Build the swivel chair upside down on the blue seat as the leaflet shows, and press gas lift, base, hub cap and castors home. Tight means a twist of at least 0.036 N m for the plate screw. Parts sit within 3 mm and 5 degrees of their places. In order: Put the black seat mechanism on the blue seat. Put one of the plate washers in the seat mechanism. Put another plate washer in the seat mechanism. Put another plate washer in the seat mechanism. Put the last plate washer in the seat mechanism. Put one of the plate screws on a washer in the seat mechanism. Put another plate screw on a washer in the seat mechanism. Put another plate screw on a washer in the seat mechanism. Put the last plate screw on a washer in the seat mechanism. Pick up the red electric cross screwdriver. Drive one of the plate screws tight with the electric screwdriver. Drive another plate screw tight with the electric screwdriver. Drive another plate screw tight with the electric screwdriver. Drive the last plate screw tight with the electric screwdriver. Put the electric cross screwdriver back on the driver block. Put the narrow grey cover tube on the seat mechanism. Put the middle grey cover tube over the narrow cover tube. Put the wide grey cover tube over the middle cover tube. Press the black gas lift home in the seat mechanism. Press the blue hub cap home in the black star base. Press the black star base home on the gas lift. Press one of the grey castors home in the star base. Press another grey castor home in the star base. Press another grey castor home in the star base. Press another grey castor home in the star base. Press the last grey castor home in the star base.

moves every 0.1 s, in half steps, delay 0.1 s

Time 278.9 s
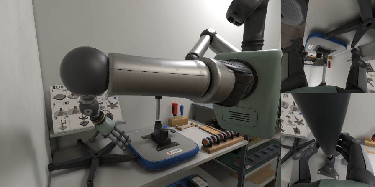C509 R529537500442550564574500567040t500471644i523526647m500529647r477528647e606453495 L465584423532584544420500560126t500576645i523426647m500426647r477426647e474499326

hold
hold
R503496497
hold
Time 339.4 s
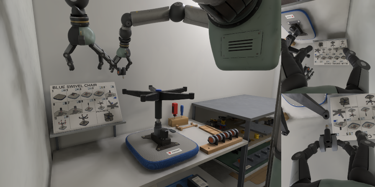C509 R466499511484593534411501455042t500470644i523578645m500529646r477577645e555422478 L443496399493593537403503474086t500552645i523397629m500449647r477397629e479428307

hold
R519496509
hold
hold
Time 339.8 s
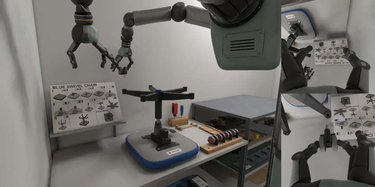C509 R470498514483593533411500455042t500470644i523578645m500529646r477577645e555421479 L448493402492593536403501475086t500552645i523397629m500449647r477397629e479427306

hold
hold
hold
hold
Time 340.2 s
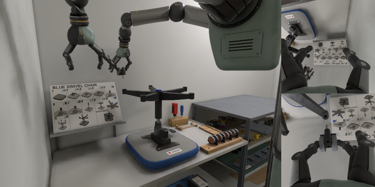C509 R467499511484593534411501455042t500470644i523578645m500529646r477577645e554422477 L445495400493593536403503474086t500552645i523397629m500449647r477397629e479428306

R509510502501500502500 L507496502
R506528500501500504500
R506544500503500505500
R509550502503500505500
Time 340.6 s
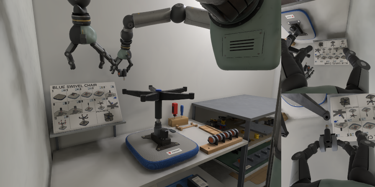C509 R469503512482592534411499455042t500470644i523578645m500529646r477577645e555423480 L446494401492593536403502475086t500552645i523397629m500449647r477397629e479427306

R511546503502500506500
R509532504502498506500
R507514502
hold
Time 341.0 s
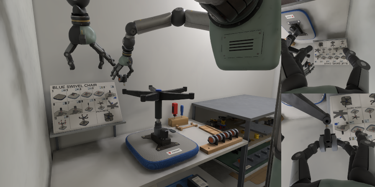C509 R469512513478591536411497454042t500470644i523578645m500529646r477577645e557426485 L446495401493593536403502475086t500552645i523397629m500449647r477397629e479428306

hold
hold
hold
hold
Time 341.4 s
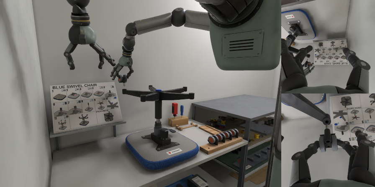C509 R469512513478591536411497454042t500470644i523578645m500529646r477577645e557426486 L445495400493593536403502475086t500552645i523397629m500449647r477397629e479428306

hold
R504496501
hold
hold
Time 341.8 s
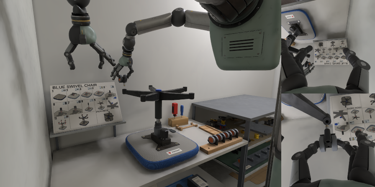C509 R469512513478591536411497454042t500470644i523578645m500529646r477577645e557426486 L446495401493593536403502475086t500552645i523397629m500449647r477397629e479428306

hold
R504502499
R504506499500502500500
R503512497502502499500
R503514497
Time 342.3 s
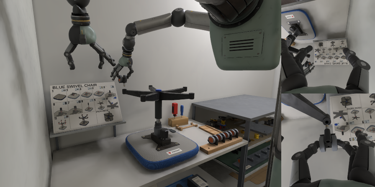C509 R469513513479591536411497455042t500470644i523578645m500529646r477577645e557427486 L446495400493593536403502475086t500552645i523397629m500449647r477397629e479428306

R503512497
R503508497
R504506499
R504506499
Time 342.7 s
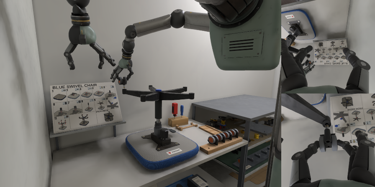C509 R469516512479591537411498455042t500470644i523578645m500529646r477577645e556429485 L445495400493593536403502475086t500552645i523397629m500449647r477397629e479428306

R504508501
R504510501
R504508501
R504504499
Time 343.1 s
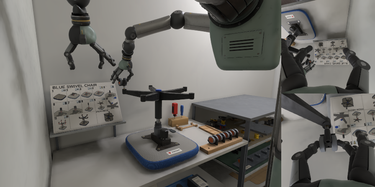C509 R469518512479591537411498455042t500470644i523578645m500529646r477577645e556430485 L446495400493593536403502475086t500552645i523397629m500449647r477397629e479428306

hold
hold
hold
hold
R504506501
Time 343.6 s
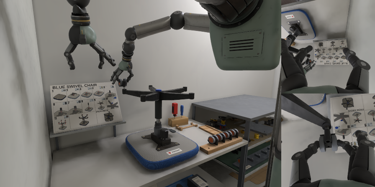C509 R469519512479591537411498455042t500470644i523578645m500529646r477577645e555431485 L446495400493593536403502475086t500552645i523397629m500449647r477397629e479428306

R504512501
R504518499
R504520499
R504522499
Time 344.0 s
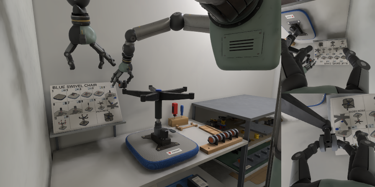C509 R469522512479591537411498455042t500470644i523578645m500529646r477577645e555432486 L446495400493593536403502475086t500552645i523397629m500449647r477397629e479428306

R504524499
R504528499t500527491m500459481e490516492
R504530499
R502530499t500528490m500458482
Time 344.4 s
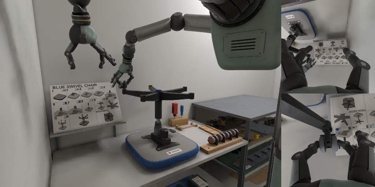C509 R469523512478590538411497455042t500470644i523578645m500530646r477577645e555433485 L446494400492593536403502475086t500552645i523397629m500449647r477397629e479427306

hold
Rt500529490m500457481
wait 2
R502526499
R502520499
R502510499
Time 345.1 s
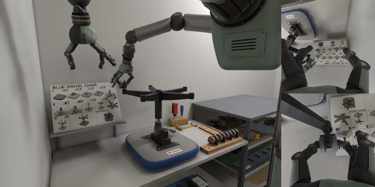C509 R469523512478590538411497455042t500470644i523578645m500529646r477577645e554433485 L446494400492593536403502475086t500552645i523397629m500449647r477397629e479427307

R502502499
R502496499
R502492499
hold
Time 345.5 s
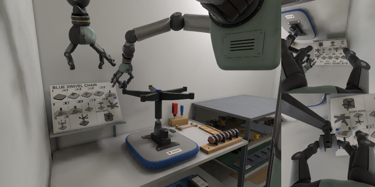C509 R469522512479591537411498455042t500469644i523578645m500529646r477577645e555432485 L445495401493593536403502475086t500552645i523397629m500449647r477397629e479427306

hold
Rt500523493m500467488
Rt500508498m500488497
Rt500499500m500500501
Rm500501500
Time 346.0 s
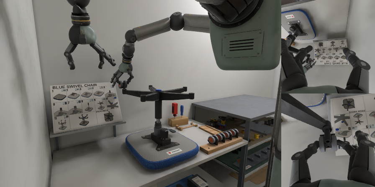C509 R469522512479591537411498455043t500469644i523578645m500529646r477577645e555432485 L446494400493593536403502475086t500552645i523397629m500449647r477397629e479427306

hold
Rt500501500
R504498501t500498500i500502499m500503500r500502499
Rt500494500i500509495m500508500r500509495
Rt500493500i500515491m500507500r500514493
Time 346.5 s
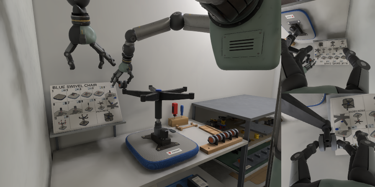C509 R469522512479591537411497455048t500466645i523578645m500531646r477578645e555432485 L446494400493593536403502475086t500552645i523397629m500449647r477397629e479427306

Rt500495500i500516490r500518489
Rt500498500i500515490r500514491
Ri500510492r500510492
Ri500506495r500507495
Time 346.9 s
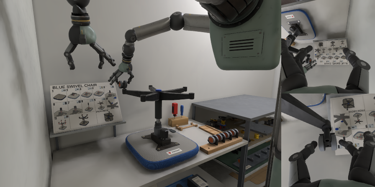C509 R469522512479591537411497455060t500460645i523596635m500538646r477595635e555432485 L446495400493593536403502475086t500552645i523397629m500449647r477397629e479427306

R504494499i500504497
R503488497r500502498
R499476490498500501500
R496468476496500501500r500501499
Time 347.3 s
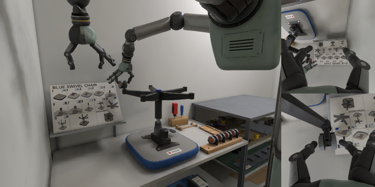C509 R469521512479591537411498455060t500460645i523603629m500538646r477602630e555431485 L446495400493593536403502475086t500552645i523397629m500449647r477397629e479427306

R499458455490498503500r500502498
R508452436486498502500
R534452433484498502500r500504496e529460515
R561456441482498503500r500504496e552456540
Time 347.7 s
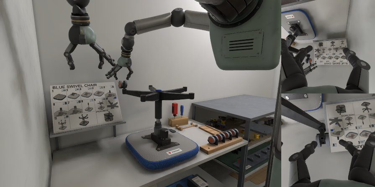C509 R468512503478593530411494454060t500460645i523603629m500538646r477599632e557426485 L445495400493593536403502475086t500552645i523397629m500449647r477397629e479427306

R592466465480498503500r500503498e577464567
R615478489482498501500e597476580
R626492506484498500500r500503497e608490581
R630500514484498500500r500502498e615500577
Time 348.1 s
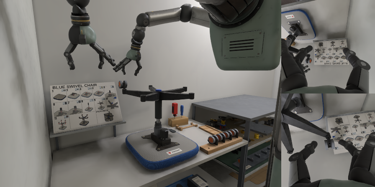C509 R486505494475595518412486454060t500460645i523603629m500538646r477601631e574417498 L446495400493593536403502475086t500552645i523397629m500449647r477397629e479428306

R629510520485498500500e620510570
R626514523488498501500e619518558
R624520523490498501500e620526549
R624526523489498499500e618532539
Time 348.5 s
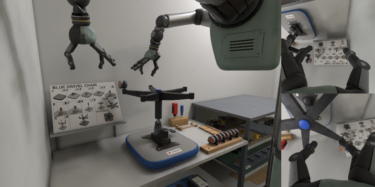C509 R513506498474596508413480454060t500460645i523603629m500538646r477602629e601419514 L446495401493593536403502475086t500552645i523397629m500449647r477397629e479428306

R623530526491500498500e620538531
R618534525494500500500e617542519
R620542522496500499500
R615544520496500499500
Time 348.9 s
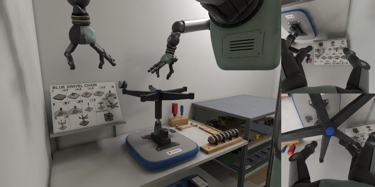C509 R539513503473596502414477455060t500460645i523603629m500538646r477602629e628427521 L446495401493593536403502475086t500552645i523397629m500449647r477397629e479428306

R612550518
R612554516499498498500
R609560513
R604564512501500498500
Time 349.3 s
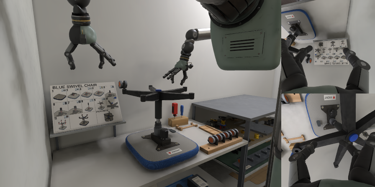C509 R564524507474596500414476455060t500460645i523603629m500538646r477602629e655442519 L446494401493593536403502475086t500552645i523397629m500449647r477397629e479428306

R601570509503502497500
R599576505505502497500
R593580500508500498500e577542440
R588584496508500498500
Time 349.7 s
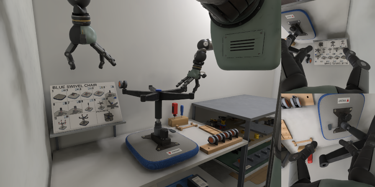C509 R587540510475597502414478455060t500460645i523603629m500538646r477602629e677458508 L446494401493593536403502475086t500552645i523397629m500449647r477397629e479428306

R585590492510502497500
R577594488510502497500e543492458
R572600483512502497500e522474480
R565602481514502496500e495470505
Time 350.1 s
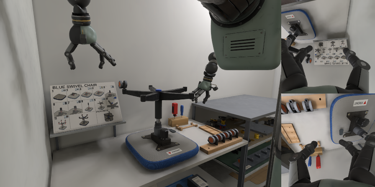C509 R605560509477597508413483454060t500460645i523603629m500538646r477602629e690461496 L446494401492593536403502475086t500552645i523397629m500449647r477397629e479427306

R558604478514502498500e473478530
R553608472514502498500e454502545
R547610467516502498500
R543610466518502497500
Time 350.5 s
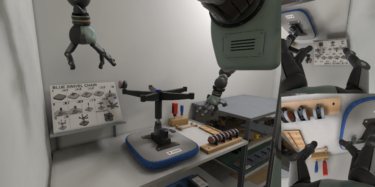C509 R618584505480596518412490454060t500460645i523603629m500538646r477602629e685457501 L446495401492593536403502475086t500552645i523397629m500449647r477397629e479427306

R535600466518502497500
R523584469516500498500e417594532
R514560474512500499500e456578505
R509536479506502500500e481548497
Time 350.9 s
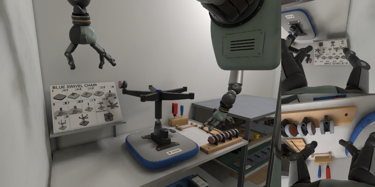C509 R626606499483594531411499454060t500460645i523603629m500538646r477602629e665474513 L446495401492593536403502475086t500552645i523397629m500449647r477397629e479427306

R504516491e491524496
Re498506499
hold
hold
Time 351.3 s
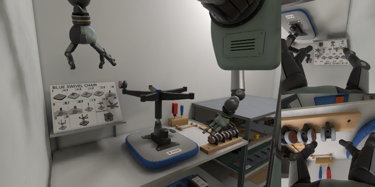C509 R628611496483593533411500455060t500460645i523603629m500538646r477602629e663480512 L446494401492593536403502475086t500552645i523397629m500449647r477397629e479427306

hold
hold
R499500498
R498500499
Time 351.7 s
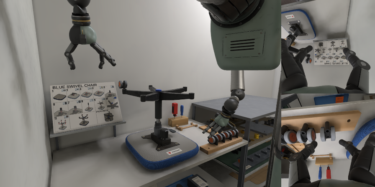C509 R627611497483593533411500455060t500460645i523603629m500538646r477602629e663480512 L446494401492593536403502475086t500552645i523397629m500449647r477397629e479427306

hold
R499498498
hold
hold
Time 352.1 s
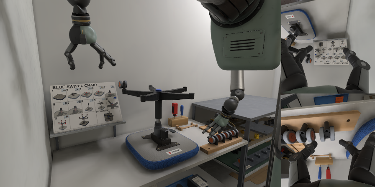C509 R627611496483593533411500455060t500460645i523603629m500538646r477602629e663480512 L446494401492593536403502475086t500552645i523397629m500449647r477397629e479427306

R501510498502500499500
R501522498e491522496
R501532498e494530491
R503538497e494530491
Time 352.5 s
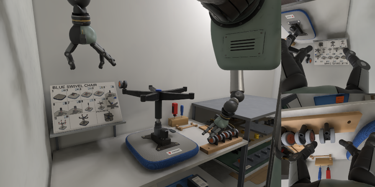C509 R627614496483592534411500455060t500460645i523603629m500538646r477602629e661483512 L446494401492593536403502475086t500552645i523397629m500449647r477397629e479427306

R501532498e496526491
R501522498e498516494
R502510499
hold
